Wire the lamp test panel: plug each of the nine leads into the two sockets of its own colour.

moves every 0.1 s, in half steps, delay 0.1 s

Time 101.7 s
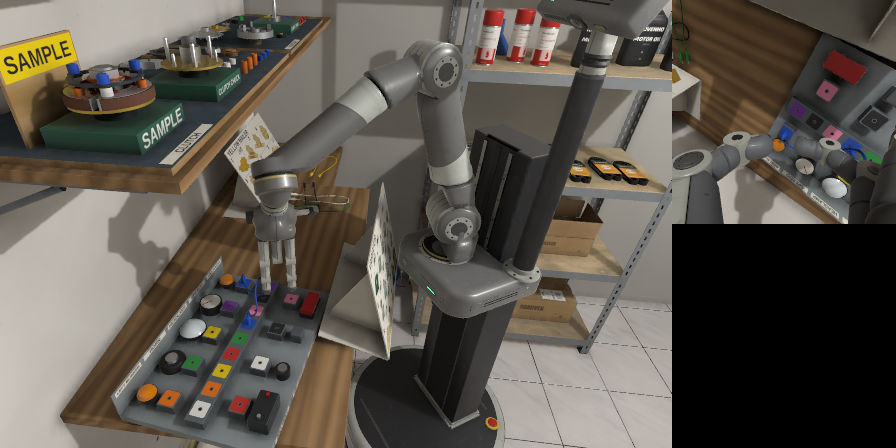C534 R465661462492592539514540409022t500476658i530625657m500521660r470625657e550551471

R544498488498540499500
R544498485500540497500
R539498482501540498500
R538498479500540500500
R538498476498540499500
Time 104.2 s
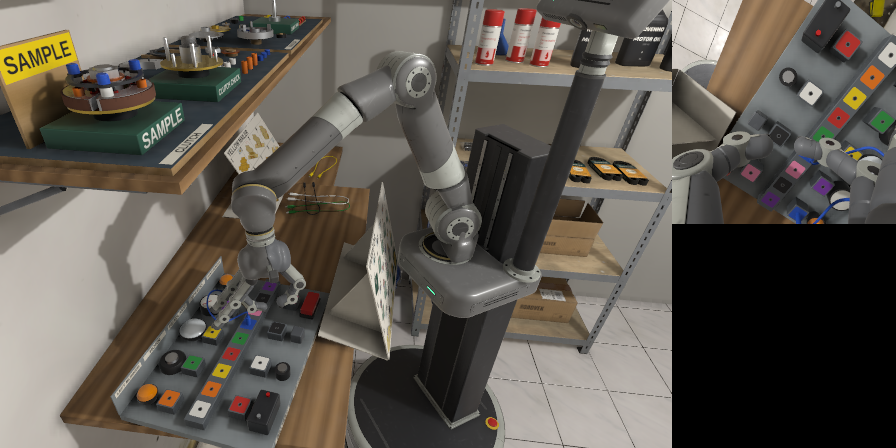C534 R464675418506598483403502474022t500476658i530625657m500521660r470625657e536557469

R460512453484530508500
R474504465489518504500
R492496481495506504500
R498494489
R500496493
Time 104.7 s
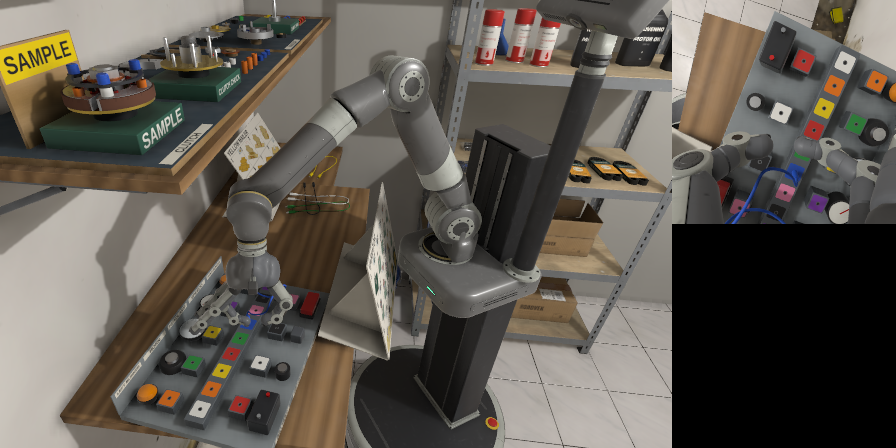C534 R459676409499597475401496488022t500476658i530625657m500521660r470625657e533558467

R498496493
R499496492
R500496493
R499498494
R499498494
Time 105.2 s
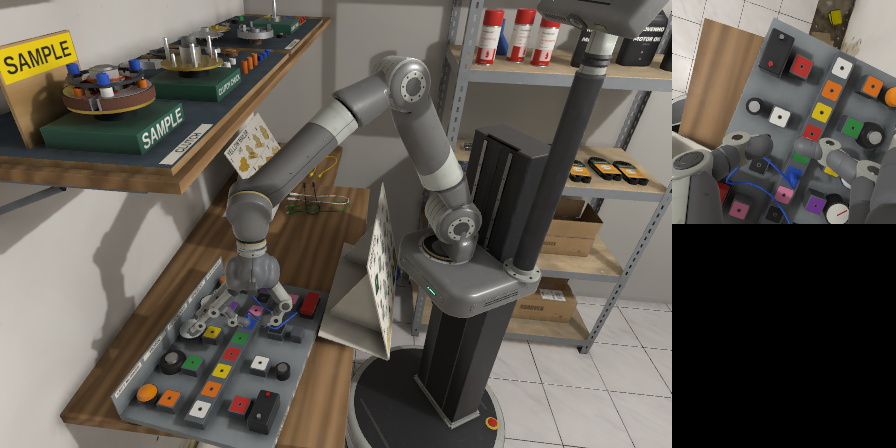C534 R458675407499597475401496488022t500476658i530625657m500521660r470625657e533558467

R499498494
hold
hold
R500500500
hold
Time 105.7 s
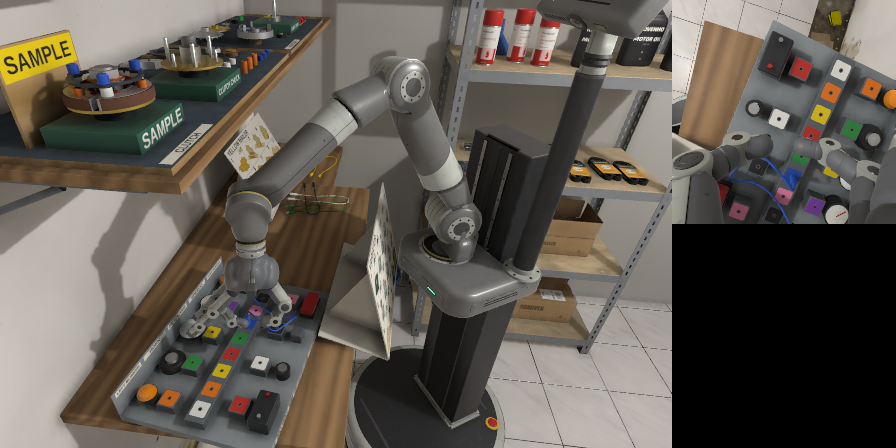C534 R458675407499597475401496488022t500476658i530625657m500521660r470625657e533559467

hold
R502476501t500496500m500504500
R505452506498500499500t500488500m500512500
R524434525488500499500
R545426544474500498500
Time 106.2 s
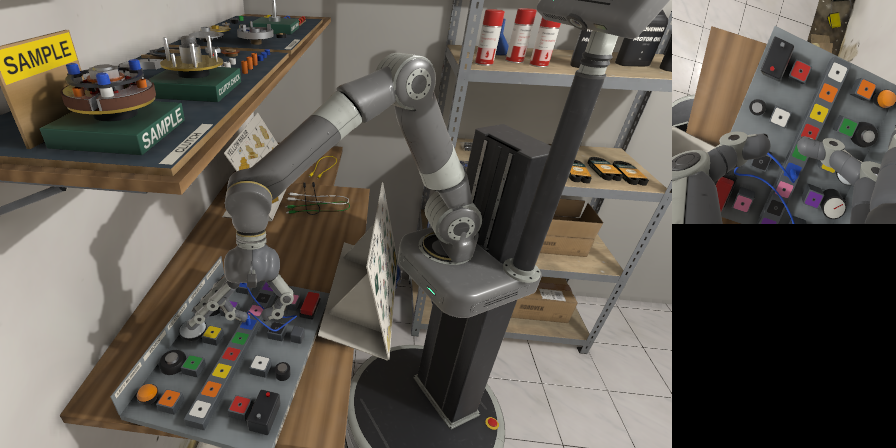C534 R460668408500596473401496488034t500470658i530625657m500528660r470625657e536557467

R564428558465502496500
R572434564460504493500
R576440569461508488500
R574446575463510482500
R571452583468512479500
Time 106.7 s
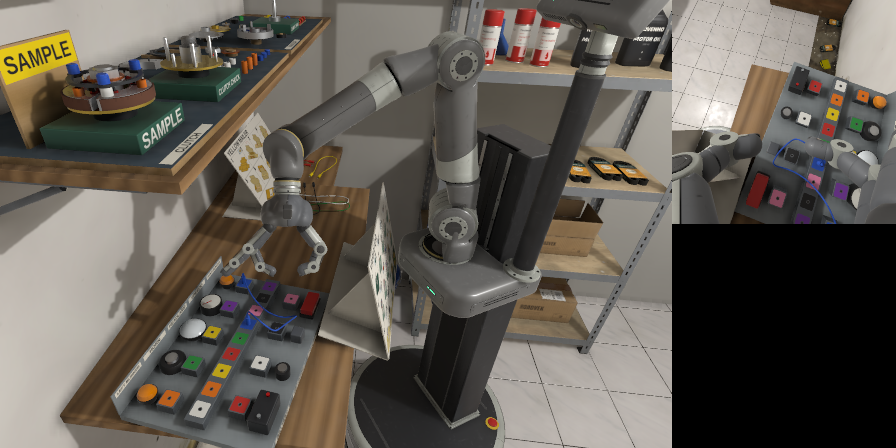C534 R478649424502583444400499494046t500464658i530625657m500533660r470625657e562548476

R567456587475514476500
R563462592484512475500
R559466594493508472500
R561470595499506472500
R564472595503506472500
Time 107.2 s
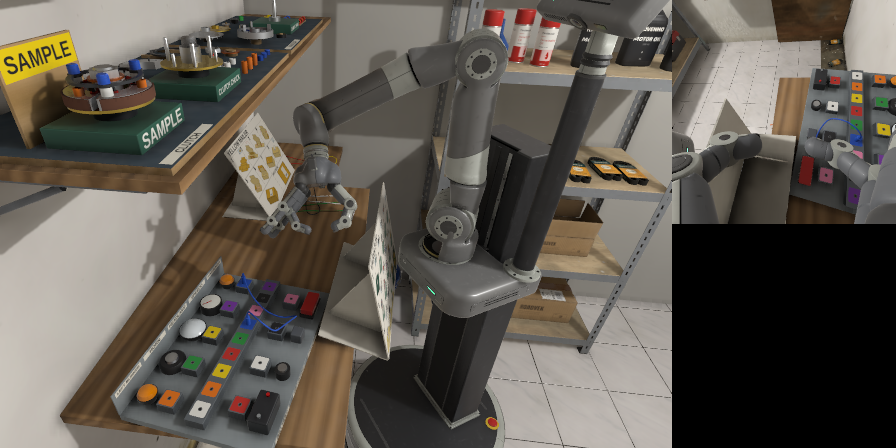C534 R495637449510571430402519505046t500464658i530625657m500533660r470625657e575547475

R572478591506504472500
R578484583506502472500
R586498569507502468500
R589514554506502465500
R572528537506500475500
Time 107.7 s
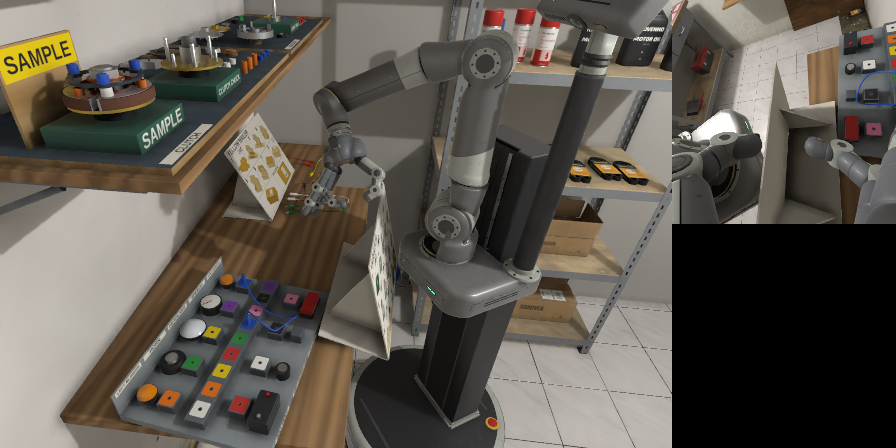C534 R519634473526570433412546513046t500464658i530625657m500533660r470625657e581547475

R550534523506498485500
R527522510
R509508504
hold
hold
R503516500t500503500m500495500
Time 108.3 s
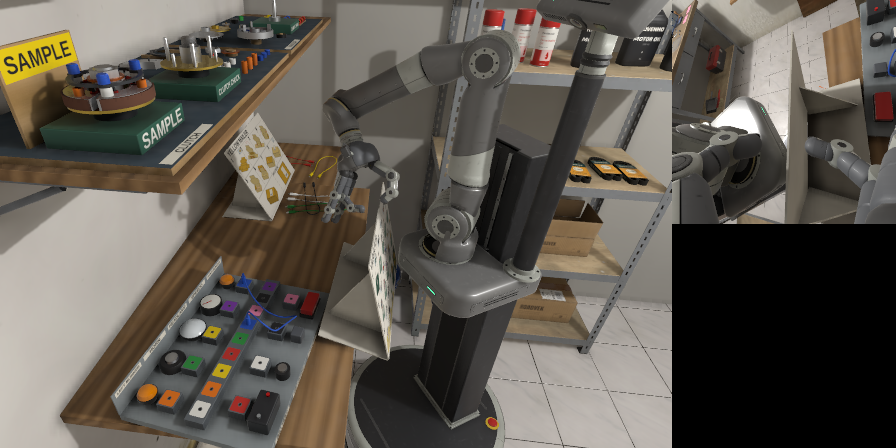C534 R526639476531569435415551514046t500464658i530625657m500533660r470625657e581547475

R508532499502500501500t500511500m500489500
R511538496m500493500
R511538496500500503500t500506500m500495500
R510534497t500503500m500497500
R508530499500500503500
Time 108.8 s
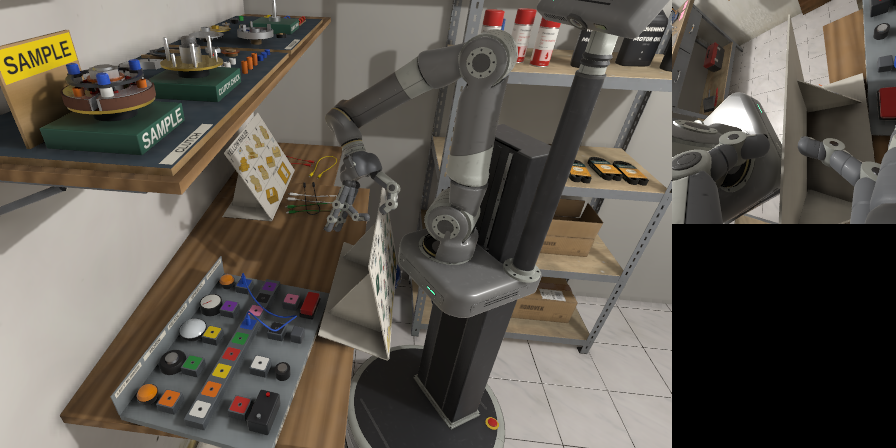C534 R529648475530570435414550514029t500473658i530625657m500525660r470625657e579547476

R507526498t500502500
R506520499t500500499i500499500m500496498
R503510500502500501500t500504498i500496503m500491496r500497503
Rt500500499i500500499m500498499r500500499
Rt500501500m500502501r500500499
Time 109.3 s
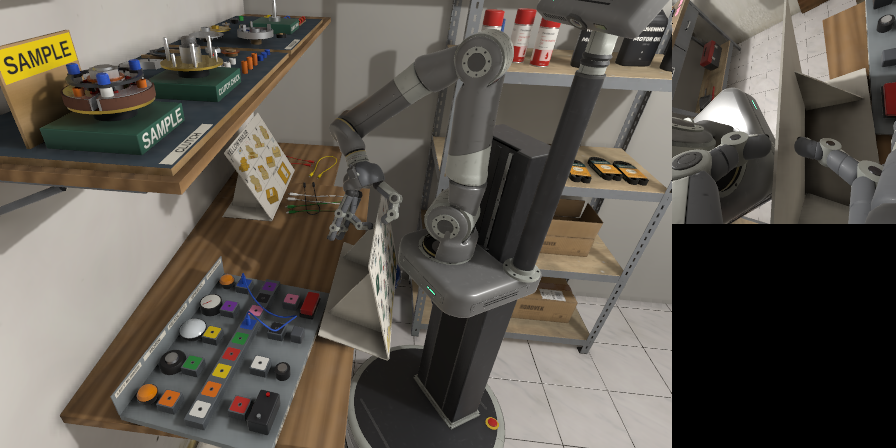C534 R530653475530570436414549514022t500474657i530623658m500520659r470624657e578547477

Rt500500501i500503498m500505502r500502498
Rt500503501m500497502
Rt500505501m500496501
Rt500506500m500495500
Rt500505500m500495500
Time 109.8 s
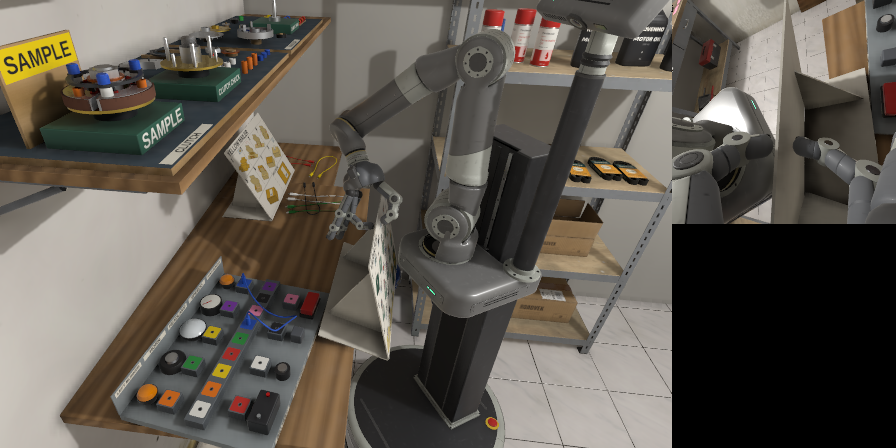C534 R530653475529571436414549514018t500477658i530626656m500519660r470625657e578547477

Rt500504500m500495500
Rt500503500m500495500
Rt500504500m500495500
Rt500504500m500495500
Rt500500499m500495500
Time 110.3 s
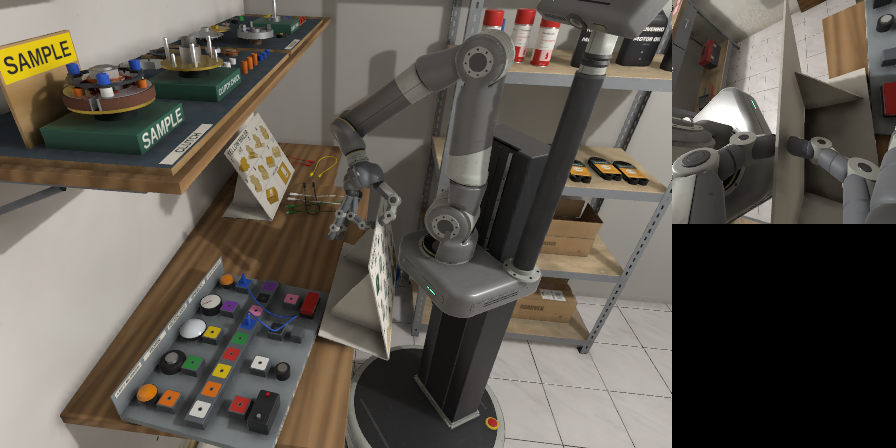C534 R530653475529571436414549514005t500483659i530625657m500511660r470625657e578547477

Rt500501498i500499501m500497498r500499501
Rt500505496i500496504m500492494r500493506
Rt500510494i500492507m500486490
Ri500491508m500486490r500493506
Rt500511494i500492507m500484490r500492506
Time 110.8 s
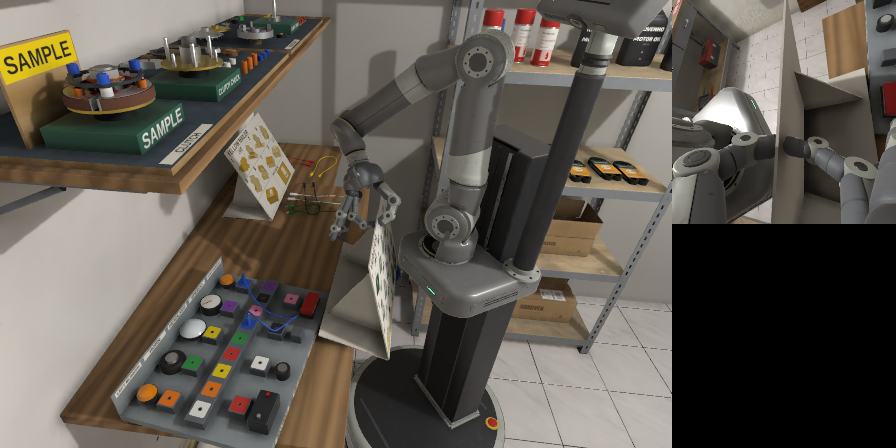C534 R530653475529571436414548514001t500484657i530620661m500509660r470619662e578547477

Rt500510495i500491507r500492506
Ri500493505r500492506
Ri500495504r500492505
Rr500492505
R499494502
